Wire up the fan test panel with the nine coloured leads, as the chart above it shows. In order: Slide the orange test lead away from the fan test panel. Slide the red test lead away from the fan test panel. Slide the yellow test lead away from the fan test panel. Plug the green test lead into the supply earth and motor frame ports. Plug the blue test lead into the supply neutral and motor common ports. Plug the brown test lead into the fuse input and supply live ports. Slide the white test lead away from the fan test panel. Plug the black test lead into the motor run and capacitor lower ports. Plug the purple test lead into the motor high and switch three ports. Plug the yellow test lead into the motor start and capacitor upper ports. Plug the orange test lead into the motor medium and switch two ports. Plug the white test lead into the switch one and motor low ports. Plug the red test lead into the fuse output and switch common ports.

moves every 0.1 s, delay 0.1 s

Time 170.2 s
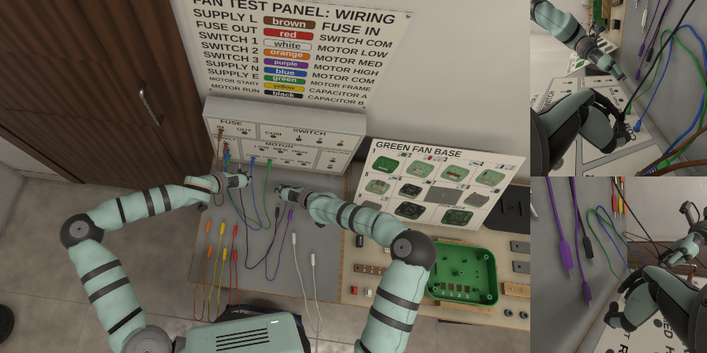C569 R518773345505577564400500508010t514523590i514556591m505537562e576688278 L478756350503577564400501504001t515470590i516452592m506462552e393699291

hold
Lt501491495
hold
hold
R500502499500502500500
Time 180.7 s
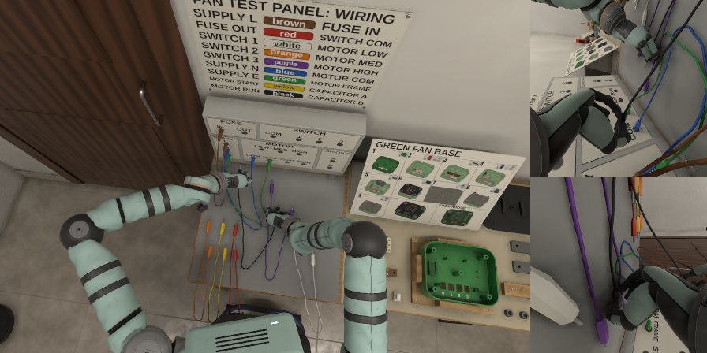C569 R508787329512576564402500518001t515528590i519548590m505537561e551684283 L478756350503577564400500504001t515471591i518453592m506462552e393699291

Rm500500497
Ri502483490
Ri503483489m500500497
Ri504482489
hold
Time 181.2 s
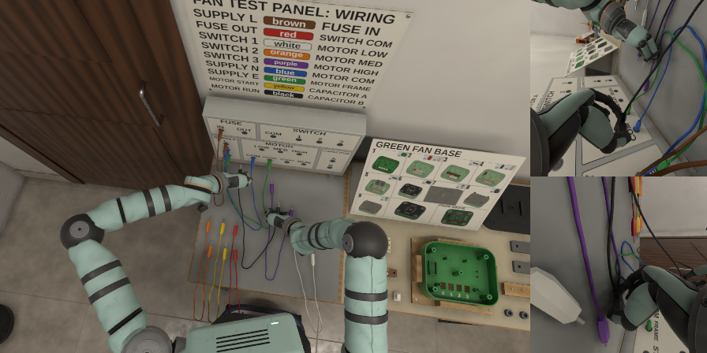C569 R508787328512577563402500518001t514529590i516548591m505537556e551685283 L478756350503577564400500504001t515471591i518453592m506462552e393699291

Rt504519488i504482488m500500498
hold
R501497497 L502497497
R501492494m500501498 L503494495
R502482490t502517490i503484489 L506490491
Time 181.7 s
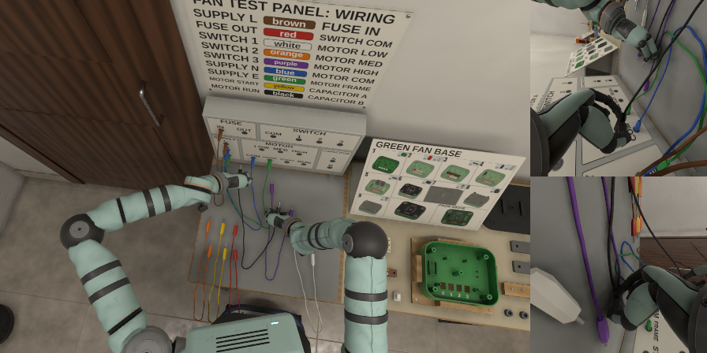C569 R508787327512577563402500518000t515529590i515548591m505537554e551683282 L479755350503577564400500504001t515471591i518453592m506462552e393699291

R503473486t501513494i502487493m500501498 L508485486
R505463485t501509496i502490495 L511479483
R507455487t501511495i501488494 L513476482
R509450492499500500500t502514493i501487492 L514473482499501498500
R510447496497500499500t502516491i500485490 L515472482498501496500
